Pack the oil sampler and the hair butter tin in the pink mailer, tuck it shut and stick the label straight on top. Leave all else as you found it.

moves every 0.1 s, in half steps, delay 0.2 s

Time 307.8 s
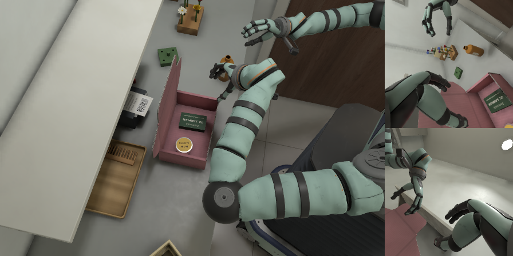C561 R551676427413534466470406482039t513513604i518565605m503566605e666677461 L526680385455589493515500401065t512500604i518422605m504422605e526652295

hold
hold
hold
L503494497 B502500505
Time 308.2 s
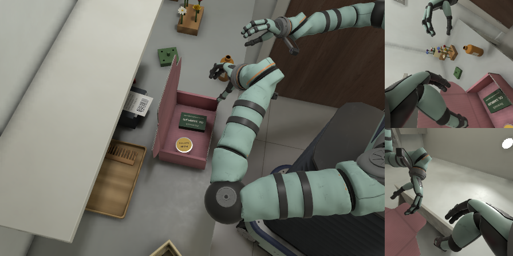C561 R550677427413535466469407482039t513513604i518565605m503566605e666677461 L526681385455589493515500401065t512500604i518422605m504422605e525653295

B505499518
B510498534
B514497547
B517497557
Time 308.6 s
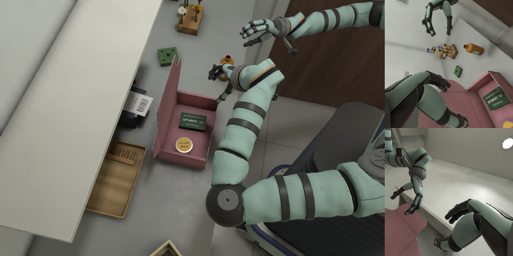C561 R545676423415535461471406480039t513513604i518565605m503566605e657677464 L523681379455589491521500402065t512500604i518422605m504422605e526653290

B519497564
B520497568
B520497567
B518497561
